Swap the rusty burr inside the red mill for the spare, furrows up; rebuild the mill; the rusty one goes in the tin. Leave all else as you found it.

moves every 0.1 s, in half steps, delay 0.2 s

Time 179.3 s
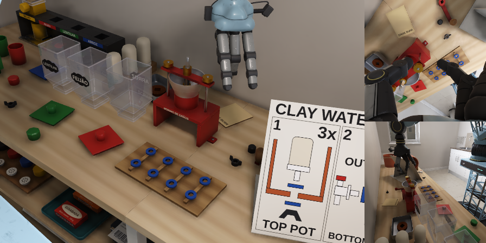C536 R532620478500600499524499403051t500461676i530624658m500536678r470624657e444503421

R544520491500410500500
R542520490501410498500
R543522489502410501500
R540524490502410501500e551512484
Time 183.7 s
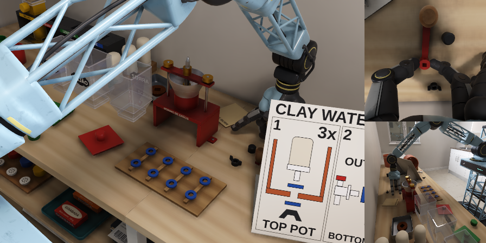C536 R571675469500600500425500566018t500477675i530615665m500518678r470615665e509536402

R492424507i500492505r500492505
R487398514499498502500i500493504r500493504
R475380526497498503500i500492504r500492504
R464376536497496503500
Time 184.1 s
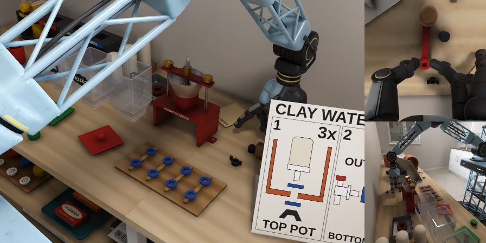C536 R570667470500600501425500566018t500477675i530607670m500518678r470607670e507530400

R447380549498496504500i500494503r500494503
R438384553498496505500i500494502r500494502
R427394555498496505500
R416402554498496504500
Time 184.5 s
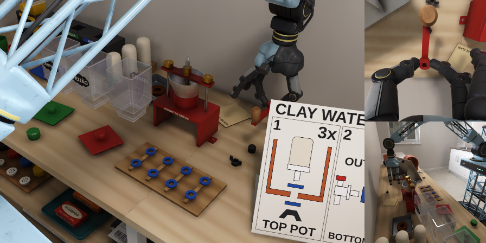C536 R563643477499600500423499564018t500477675i530599674m500518678r470599674e499518399

R403410548498496504500
R393418537497496503500
R384432522496496505500
R378444508498496505500
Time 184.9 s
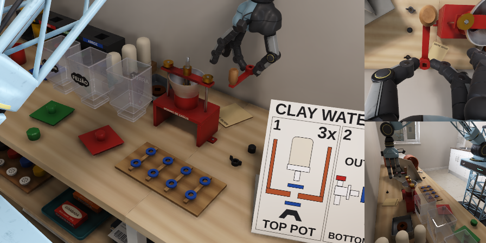C536 R543620488496600499421498561018t500477675i530594676m500518678r470594676e485506400

R383462497498496504500
R397482490
R427504491
R457518494
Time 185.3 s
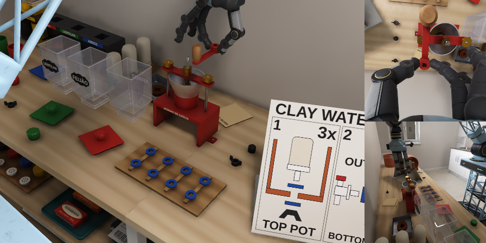C536 R521610490495600497419497559018t500477675i530594676m500518678r470594676e475497397

R482516496
hold
hold
R503500499499500502500
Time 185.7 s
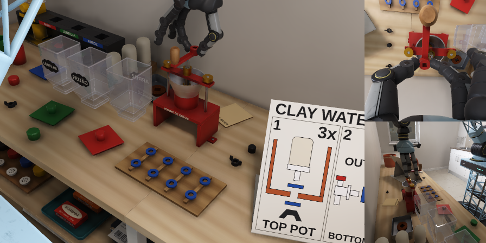C536 R511612488494600497419497559018t500477675i530594676m500518678r470594676e471494396

hold
R500500500
R497500501
R489502506
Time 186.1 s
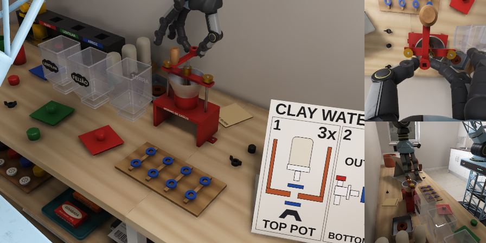C536 R511612488494600497419497559018t500477675i530594676m500518678r470594676e471494396

R482506511503500499500
R479512512
R484514510503500499500
R493510506501500498500
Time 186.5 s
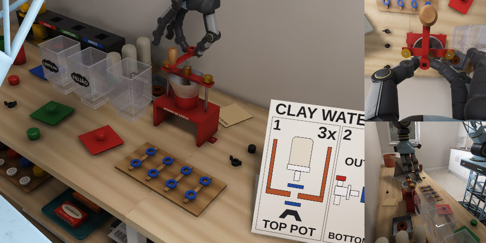C536 R508613490494600498419497559018t500477675i530594676m500518678r470594676e470494397

hold
hold
hold
R500500500
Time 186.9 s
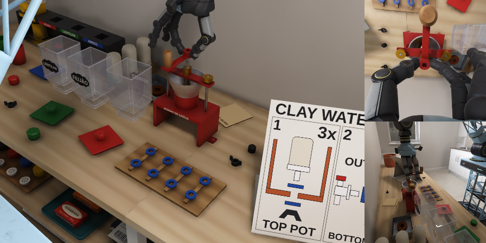C536 R506615491495600498419497559018t500477675i530594676m500518678r470594676e469494397

R500504500
R500508500
R500512500
R498510499
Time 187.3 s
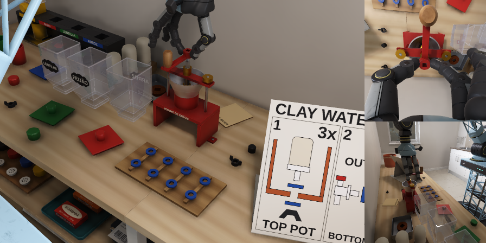C536 R507616491495600498419497559018t500477675i530594676m500518678r470594676e470494398

R498510499
R500512500
R500512500
R500512500
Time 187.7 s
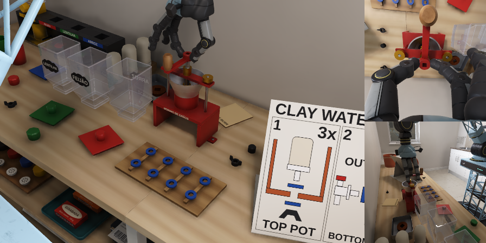C536 R506618491495600498419497559018t500477675i530594676m500518678r470594676e470495398

R498512499
R498512499
R500510500
R500510500
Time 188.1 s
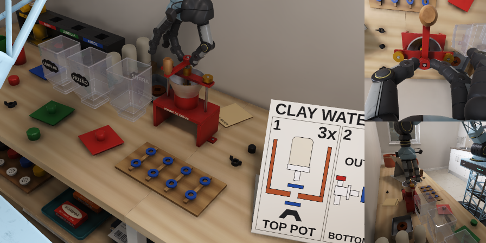C536 R506621491495600498419497559018t500477675i530594676m500518678r470594676e471496399

R500510500
R500510500
R500506500
hold
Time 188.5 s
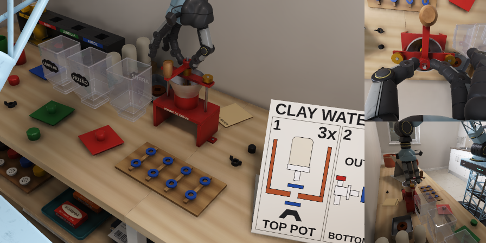C536 R506623491495600498419497559018t500477675i530594676m500518678r470594676e471497400

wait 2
Rt500513495m500478490
R498502499t500501500m500499500
Rt500499500m500501500
R500502500
Rt500500499
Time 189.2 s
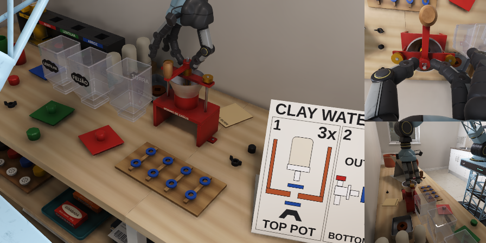C536 R506623491495600498419497559022t500475675i530594676m500520678r470594676e471497400

R500498500t500499500i500502499m500501500r500502499
R500496500t500495500i500506498m500506500r500506498
R500492500t500490501i500517491m500512500r500517491
R500476500t500485500i500518490m500513500r500518490
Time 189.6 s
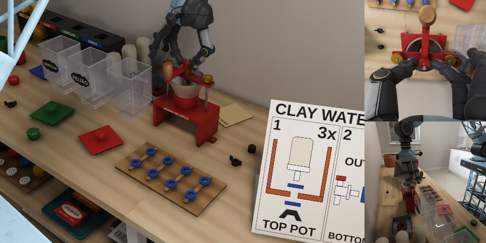C536 R506623491495600498419497559025t500473675i530596675m500522678r470596675e471497400

R503460499500502500500t500490500i500516490r500516490
R518454499501512498500t500496500i500513491r500513491
R539464500501528498500t500501500i500511492r500511492
R573486498500554496500i500508493r500508493
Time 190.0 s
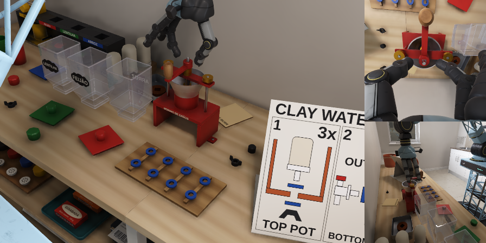C536 R507618491495600498420497560049t500461675i530614665m500534678r470614665e470495398

R599508494500576496500i500505496r500505496
R610532484501582494500
R609548473499572493500
R597560456500544496500
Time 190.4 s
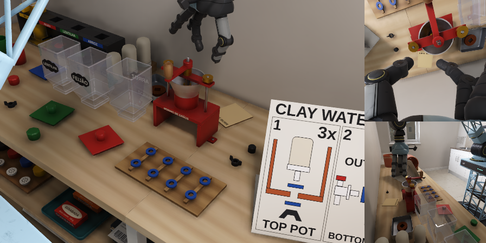C536 R523616490497600500451499587048t500463676i530624657m500535678r470624657e472497399

R585570444
R573582432501502498500e543526493
R559588432
R546600437
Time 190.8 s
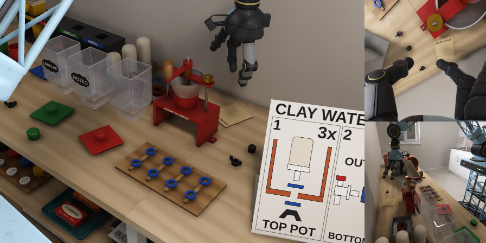C536 R544631479499600500477500597048t500463676i530625657m500535678r470625657e482504401

R537604442
R527608455
R519604469
R507584484
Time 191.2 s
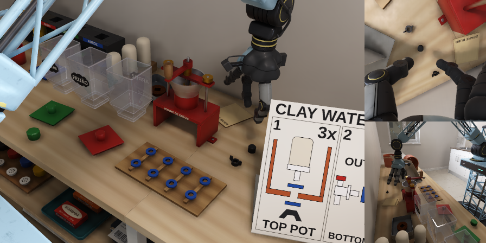C536 R553652468500600500477500597048t500463676i530625657m500535678r470625657e491512401

R504560491
R501528498
R500510500500500500500
hold
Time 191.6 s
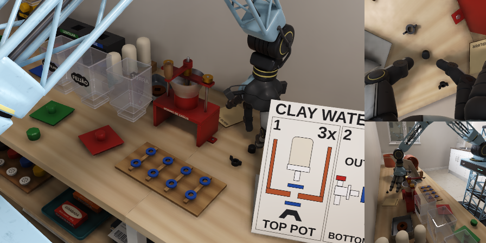C536 R554666465500600500476500597048t500463676i530625657m500535678r470625657e495519403

hold
R499518502500508500500t500501500m500498500
R499538502500516500500t500504500m500495500
R499550502500516500500
R499542502500510500500t500504500m500495500
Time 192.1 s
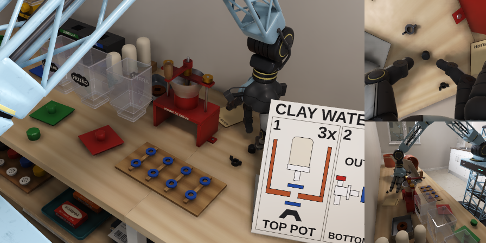C536 R554668466500600500480500598047t500463676i530625657m500534678r470625657e496521405

R497524501t500504500m500495500
Rt500504500m500495500
R500500500t500504500m500495500
Rt500504500m500495500
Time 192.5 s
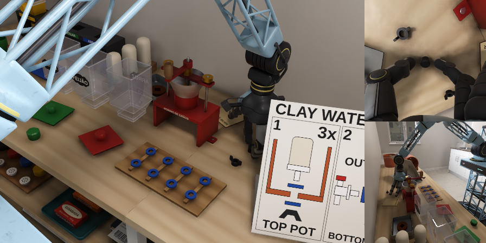C536 R553676466499600500486500599037t500468675i530625657m500528678r470625657e497525407

Rt500504500m500495500
Rt500504500m500495500
Rt500504500m500495500
Rt500504501m500495500
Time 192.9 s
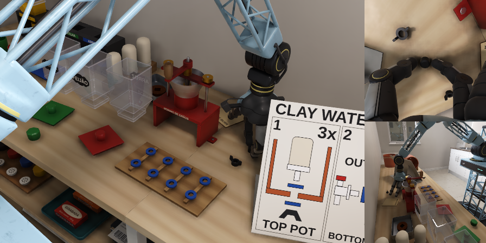C536 R553676466500600500486500599026t500472675i530625657m500522678r470625657e497525407

Rt500504501m500495500
Rt500504500m500495500
Rt500505498i500499501m500491496
Rt500517493i500496503m500473487r500496503
Rt500527487i500493506m500459475r500493506
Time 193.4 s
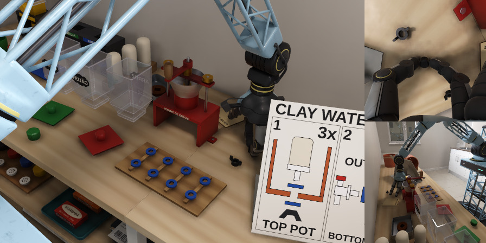C536 R553675466500600500486500599018t500476676i530625657m500518679r470625657e497525407

Rt500530485i500492507m500457473r500492507
R500496500t500530485i500492506m500456472r500492506
R500476500i500492506m500456473r500492506
R497450501t500529486i500492506r500492506
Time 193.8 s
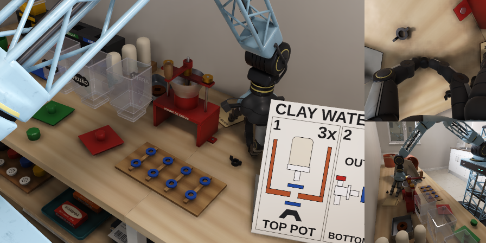C536 R553675466500600500486500599014t500478675i530616664m500516677r470617664e497525407

R491414505i500492505r500492505
R482388510
R470372517502502501500
R460370521i500495503r500495503
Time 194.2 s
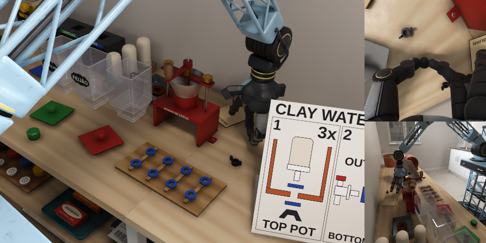C536 R552660467500600500486500599014t500478675i530606671m500516677r470606671e492515403

R448376527502500501500i500494503r500494503
R436382535
R424390542
R418398546500500500500i500496502r500496502
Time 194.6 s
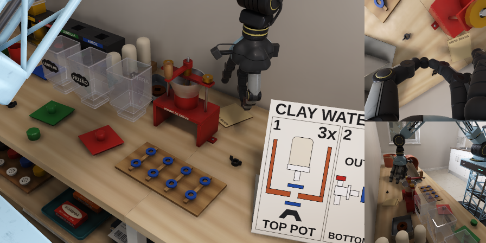C536 R541634472500600502486498599014t500478675i530600674m500516677r470600674e480500397

R407410550502500501500
R402422552e435464499
R399442553
R405464554
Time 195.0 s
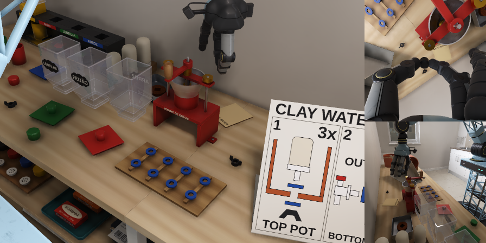C536 R523615482500600503486497599014t500478675i530597676m500516677r470597676e466491395

R428494538
R459514523
R482518510
hold
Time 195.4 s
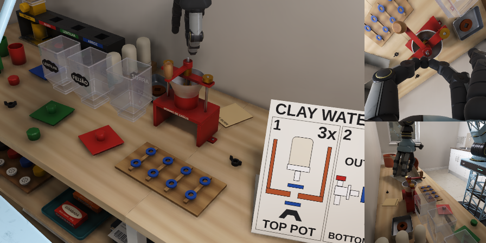C536 R508611490500600503487497599014t500478675i530596676m500516677r470597676e459489397

R498500499502500501500
hold
hold
R502500501
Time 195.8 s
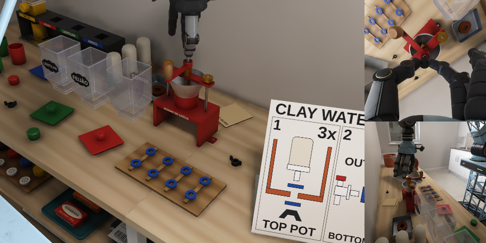C536 R506613491500600503487497599014t500478675i530596676m500516677r470597676e459490398

R502504501
R501508503
R499510502
R499510502
R499510502
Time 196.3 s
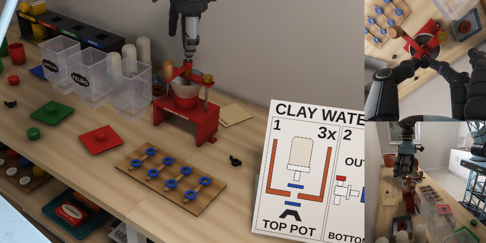C536 R507614491499600504487496599014t500478675i530596676m500516677r470597676e459490399

R501510503
R500510500
R501510498
R500510500
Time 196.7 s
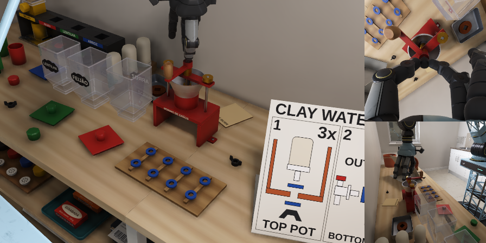C536 R507616492499600504487496599014t500478675i530596676m500516677r470597676e460491400

R500510500
R500510500
R500508500
R500506500
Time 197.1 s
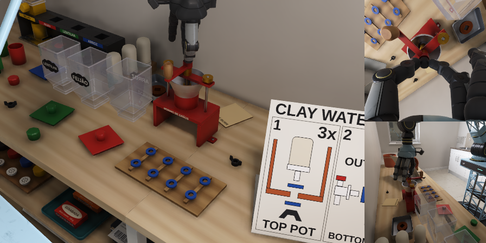C536 R507618492499600503487496599014t500478675i530596676m500516677r470597676e460492400

R500500500
hold
hold
hold
hold
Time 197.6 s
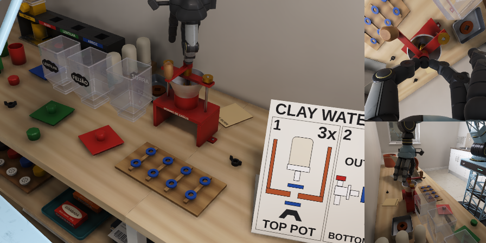C536 R507618491499600504487496599014t500478675i530596676m500516677r470597676e460492400

hold
R500508500t500532484i500499500m500451468r500499500
R500518500t500534482m500449464
R500524500t500535482i500499500m500448464r500498500
R500530500i500499500m500448463
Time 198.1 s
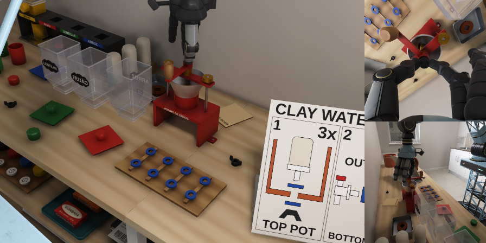C536 R507618491500600504487496599014t500479675i530596676m500516677r470596676e460492400

R499530502t500535482m500448464
hold
R500528500
hold
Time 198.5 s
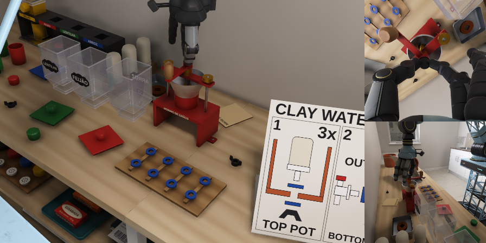C536 R507619491500600504487496599013t500479674i530594676m500516677r470594676e460492401

R500526500
R500518500
R500510500
R500502500
R500496500
R500496500
